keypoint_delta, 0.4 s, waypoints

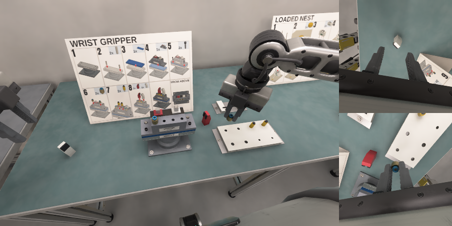R 196 342 280, 0 100 0, 80 0 -59, 16. L -350 279 189, 0 100 0, -15 0 99, 46. Base. Head -13 50. Camera 1313, 0 76 65, 100 0 0

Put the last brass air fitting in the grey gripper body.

R422456486511500472491499526 L500500500 B500500500
